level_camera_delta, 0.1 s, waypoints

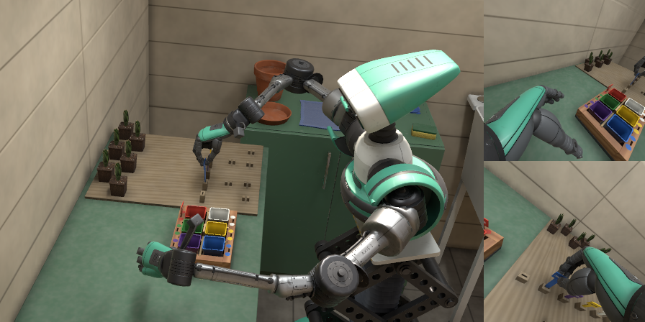R -37 995 1603, -10 99 1, -99 -10 13, 0, tips 15 42 124, 24 54 125, 7 55 125, -10 40 62, -21 39 56. L -95 981 1133, 28 72 64, 91 0 -41, 96, tips 15 12 123, 21 -106 124, 4 -106 125, -13 -107 122, -28 -104 102. Base. Camera 1964, 4 52 85, 100 -7 0

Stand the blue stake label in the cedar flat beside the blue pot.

R511470453501498500500t501512496i499494498m499495498r500500496l500500498 L499500499500499500500 B500500500
